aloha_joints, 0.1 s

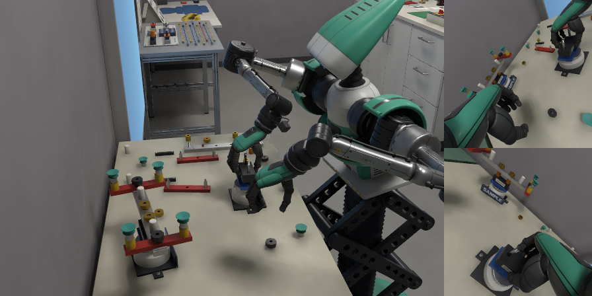R joints 122 25 -100 127 69 -87 107, 405 18 101, -1 1 -100, 100 -5 -1, 34, tips 15 21 124, 21 70 126, 4 70 125, -13 68 122, -28 66 109. L joints 115 93 -86 122 104 -69 -8, 436 308 166, 0 -1 -100, -80 61 0, 38, tips 15 -20 124, 21 -73 125, 4 -74 125, -12 -75 121, -28 -76 109. Torso joints 196. Base. Camera 788 1196 786, -23 -87 -44, -96 27 -3
[2.010, 1.625, -1.502, 2.122, 1.822, -1.212, -0.133, 0.40, 0.015, -0.020, 0.124, 0.021, -0.073, 0.125, 0.004, -0.074, 0.125, -0.012, -0.075, 0.121, -0.028, -0.076, 0.109, 2.128, 0.433, -1.740, 2.216, 1.213, -1.517, 1.861, 0.36, 0.015, 0.021, 0.124, 0.021, 0.070, 0.126, 0.004, 0.070, 0.125, -0.013, 0.068, 0.122, -0.028, 0.066, 0.109, 0.196, 0.000, 0.000, 0.000]

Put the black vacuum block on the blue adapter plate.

[2.009, 1.626, -1.503, 2.122, 1.822, -1.212, -0.133, 0.40, 0.015, -0.020, 0.124, 0.021, -0.073, 0.125, 0.004, -0.074, 0.125, -0.012, -0.074, 0.121, -0.028, -0.076, 0.109, 2.108, 0.427, -1.761, 2.219, 1.180, -1.509, 1.877, 0.20, 0.012, 0.050, 0.115, 0.020, 0.054, 0.121, 0.004, 0.063, 0.123, -0.012, 0.064, 0.121, -0.028, 0.064, 0.109, 0.196, 0.000, 0.000, 0.000]
